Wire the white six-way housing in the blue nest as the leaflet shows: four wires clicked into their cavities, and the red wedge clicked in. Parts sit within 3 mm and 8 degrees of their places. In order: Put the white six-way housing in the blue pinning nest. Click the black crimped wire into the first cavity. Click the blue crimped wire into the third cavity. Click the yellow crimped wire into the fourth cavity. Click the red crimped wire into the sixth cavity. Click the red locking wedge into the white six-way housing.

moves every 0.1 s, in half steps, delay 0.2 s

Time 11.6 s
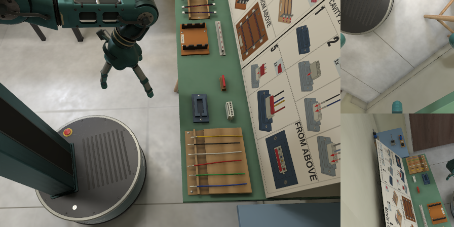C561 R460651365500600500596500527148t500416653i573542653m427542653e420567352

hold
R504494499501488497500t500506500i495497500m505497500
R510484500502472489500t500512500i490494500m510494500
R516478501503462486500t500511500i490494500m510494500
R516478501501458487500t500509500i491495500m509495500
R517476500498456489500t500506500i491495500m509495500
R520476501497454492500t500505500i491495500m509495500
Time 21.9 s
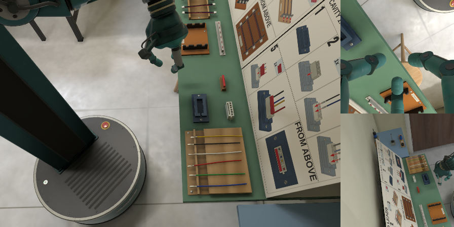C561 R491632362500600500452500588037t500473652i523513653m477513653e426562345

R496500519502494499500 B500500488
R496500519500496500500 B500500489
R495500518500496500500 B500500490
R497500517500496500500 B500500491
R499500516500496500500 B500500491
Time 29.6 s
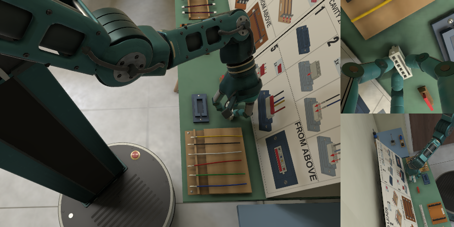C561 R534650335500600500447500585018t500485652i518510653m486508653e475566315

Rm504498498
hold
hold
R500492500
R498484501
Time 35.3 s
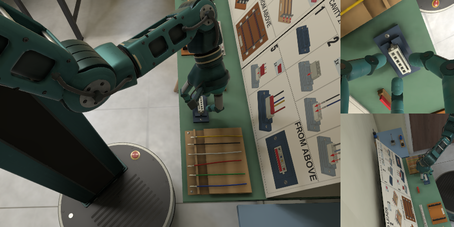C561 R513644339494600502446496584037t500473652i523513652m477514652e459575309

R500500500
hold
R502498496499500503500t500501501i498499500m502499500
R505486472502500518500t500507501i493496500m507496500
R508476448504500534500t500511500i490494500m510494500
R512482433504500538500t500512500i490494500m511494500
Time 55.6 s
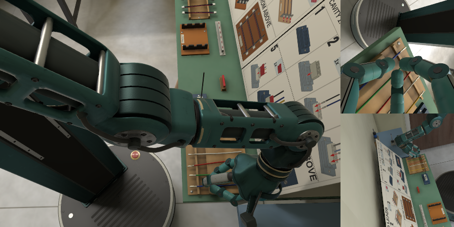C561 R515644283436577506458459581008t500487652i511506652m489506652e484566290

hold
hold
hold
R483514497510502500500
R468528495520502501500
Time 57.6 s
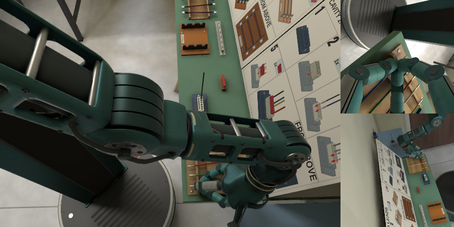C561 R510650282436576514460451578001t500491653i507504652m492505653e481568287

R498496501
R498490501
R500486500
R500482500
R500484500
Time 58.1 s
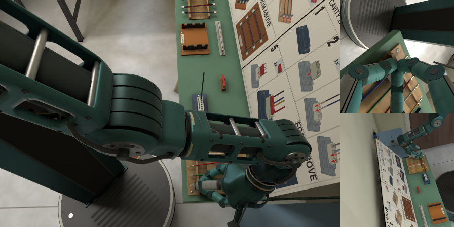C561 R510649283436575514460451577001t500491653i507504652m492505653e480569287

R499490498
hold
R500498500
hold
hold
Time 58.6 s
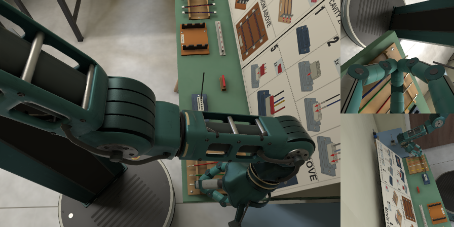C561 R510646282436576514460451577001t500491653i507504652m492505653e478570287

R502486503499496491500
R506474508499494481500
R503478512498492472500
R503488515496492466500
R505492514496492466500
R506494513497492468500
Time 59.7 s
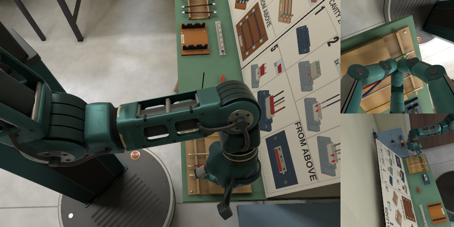C561 R514640288479598504433482572001t500491653i507504652m492505653e448580289

R507494514497490463500
R507496517498490465500
R508496519499488467500
R510494522498486470500
R513492525501482470500
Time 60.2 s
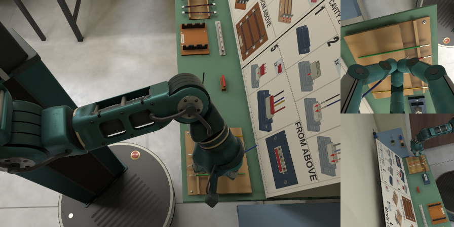C561 R517639292511599501425508565001t500491653i507504652m492505653e432581286

R511492526501480470500
R510492529504480471500
R508494533505478472500
R507494534506478474500
R500496536509476474500
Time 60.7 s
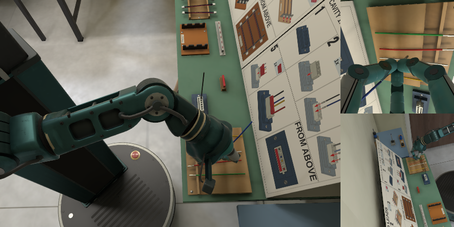C561 R521637300537593507419529552001t500491653i507504652m492505653e423580282

R499498537510474476500
R492500537511472480500
R488500540514472481500
R487500541516472484500
R484502540516470489500
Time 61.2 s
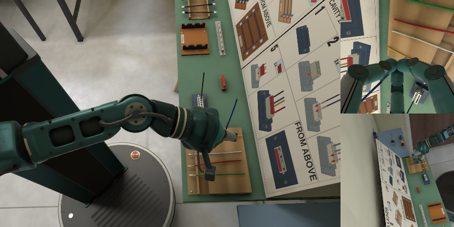C561 R521635311552581525417543535001t500491653i507504652m492505653e415579280

R486502539516472491500
R486502539517474493500
R483502539518472498500
R481504540517470500500
R481506540518468505500
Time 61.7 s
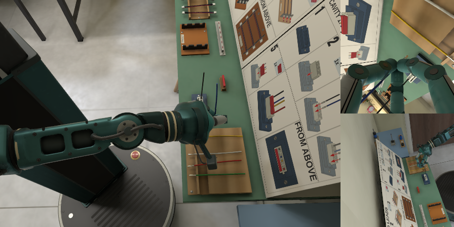C561 R517635322550570550414547520001t500491653i507504652m492505653e413578282

R483504536517468508500
R485502532515474507500
R490502524510478508500
R491502516506484505500
R496500508504492502500
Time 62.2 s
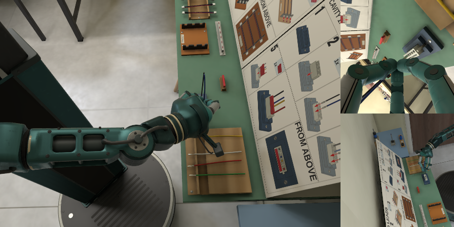C561 R511636333530563571409541502001t500491653i507504652m492505653e419580285

R498500504501496502500
hold
hold
hold
R506512505
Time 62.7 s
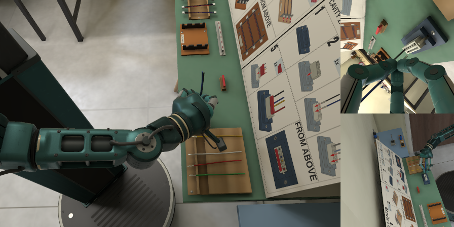C561 R510636334524562574408539497001t500491653i507504652m492505653e420580286

R511522512
R508518512
R503508505
R501504502
R499504503
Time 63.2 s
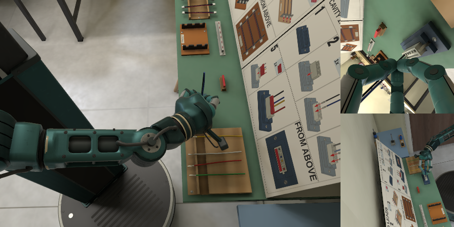C561 R512640336524562574408539497001t500491653i507504652m492505653e423581285

R499504503
hold
hold
hold
R500504500
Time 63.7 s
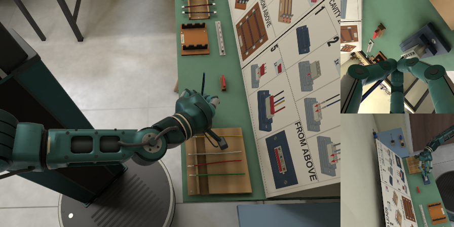C561 R512641337524562574408539497001t500491653i507504652m492505653e424581285

R500506500
R500508500
R500508500t500502499i499499499
Rt500501500i499500500m501499500
Rt500499500i501500500m499500500
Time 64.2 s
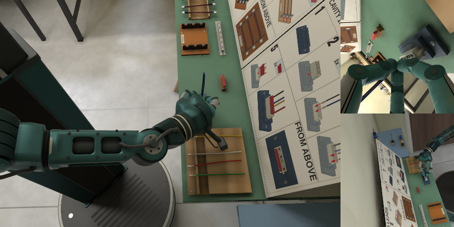C561 R512642337524562574408539497001t500491653i507504652m492505653e425581285

Rt500499500i501501500m499501500
Rt500498500i502501500m498501500
Rt500497500i503502500m497501500
Rt500494500i505503500m495503500
Ri505503500
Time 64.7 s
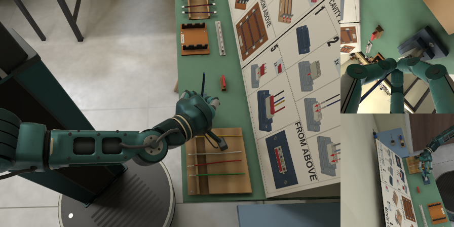C561 R512642337524562574408539497006t500489653i509505652m490506653e425581285

hold
hold
R500500500501500502500i503502501
R500500500504502509500
R501500502510506518500i504502501
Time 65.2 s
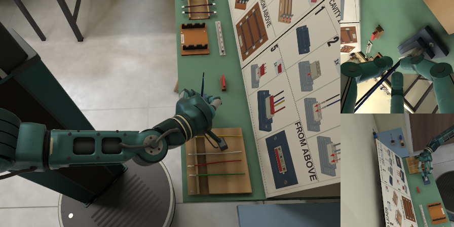C561 R512642337524562575408539497015t500484653i512507652m485508653e425581285

R501498502512508521500i504502502
R499498503510508522500
R501498504511506524500i504502502
R501498504511506524500
R502496503511506519500i501500500
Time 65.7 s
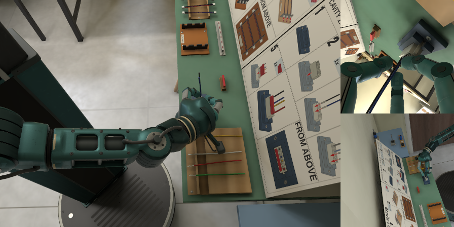C561 R512642337517559579402520506017t500484653i515509653m485508653e426581286

R501496502506504513500i498499499
R500500500503502508500
R500500500
hold
hold
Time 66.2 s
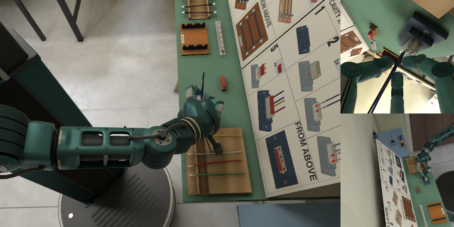C561 R512641338513556582401508510017t500484653i515508653m485508653e428581286

Rt500506500i496497500m505497500
hold
Rt500506499i496497500m505497499
Rt500506499i495497499m506497499
Rt500506500i495497500m505497500
Rt500501500m501500500
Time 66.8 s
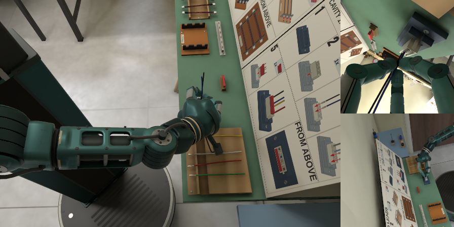C561 R512641338513556582401509510006t500490653i510506653m490506653e428581286

Rt500510495i488493493m511493493
Rt500520488i478487484m523487484
Rt500526484i471483476m530483477
Ri472484478m528484478
R500502500
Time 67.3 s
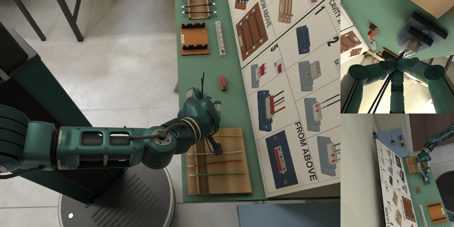C561 R512641338513556582401508510000t500491653i506504652m494503652e428581286

R500506500
R500510500
R500514500
R500518500
R500522500
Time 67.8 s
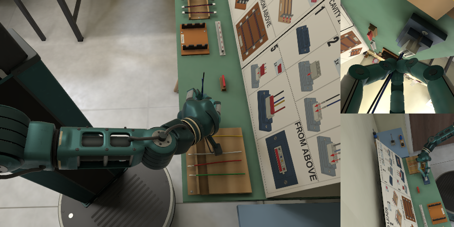C561 R512642338513555582401509510000t500491653i505503651m494503652e429581286

R500522500
hold
Ri475486480
hold
hold
R500508500t500518490i483490488m518489487
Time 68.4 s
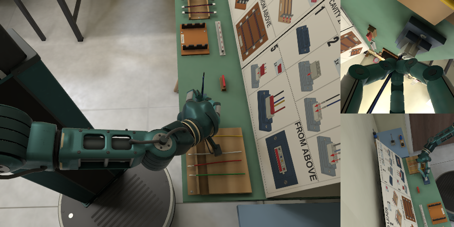C561 R512643338513554583401509510000t500491654i505503651m494503652e429581286

R500502500t500504498i496497498m505497498
R500500500t500499500i501500500m499500500
R500502500t500499500m499501500
R500502500t500499499i501501499m499501499
R500500500t500498499i502501499m499501499
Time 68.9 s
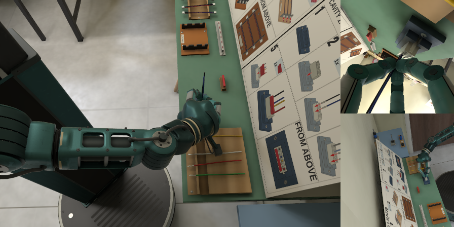C561 R512642338513556582401508510002t500488654i506504652m492505653e428581286

R501496502t500495499i506503500m496502499
R501494502t500496499i506504501m496502500
R500494500t500498499
Ri502501501
R500498500t500501500
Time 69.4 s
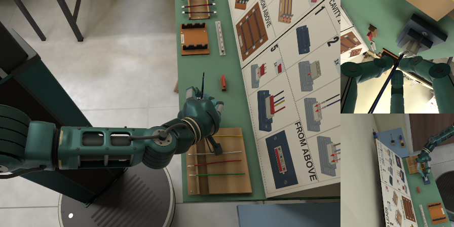C561 R512642338513556582401508510013t500484653i512507652m488507652e428581286

Rt500501500
hold
hold
R497496475499506496500
R494490453496512491500t500502500i499499500m501499500
R501488458491522484500t500504498i495497497m505497497
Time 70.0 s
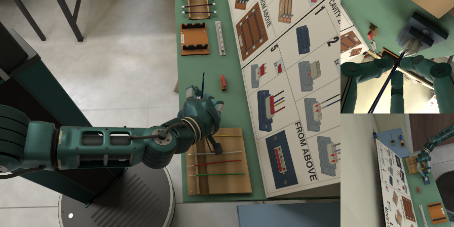C561 R512641336515556581401510512013t500485652i512507652m488507652e427581286

R511490473486530480500t500502500i499499500m501499500
R512490479483532482500t500505498i494497497m506496497
R516488481481532486500t500510495i489493493m512493493
R518488480482530491500t500501500i499500500m501500500
R518490480483528497500t500496502i504502503m496503503
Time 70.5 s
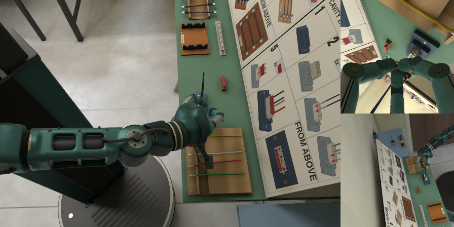C561 R515638327543562566410527533000t500491650i507504649m493504650e416579283

R518488480482528502500
R517490479482528510500
R517490479485530513500
R517490479485530517500
R517490479488530525500
